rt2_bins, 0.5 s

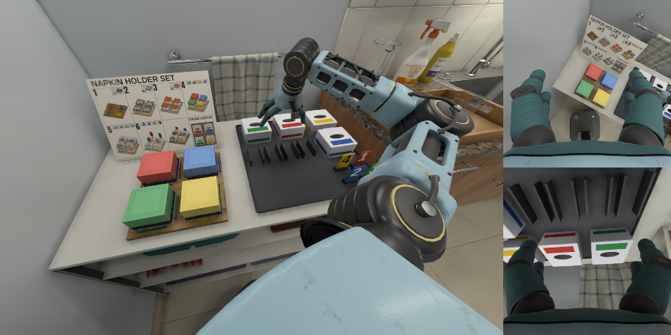R 437 -485 162, 27 -17 -95, 55 83 1, 112, tips 18 -76 126, 19 76 125, -19 76 125, -19 -76 125. L 445 30 611, 64 -7 -77, -4 -100 6, 112, tips 19 66 131, 19 -66 131, -19 -66 131, -19 66 131. Base. Head -41 49. Camera 111 -54 503, 49 -43 -75, -66 -75 0

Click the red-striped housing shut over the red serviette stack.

0 128 39 109 136 140 125 0 128 128 128 128 128 128 128 128 128 128 128 128 128 128 128 128 128 128 0 128 128 128 128 128 128 128 128 128 128 128 128 128 128 128 128 128
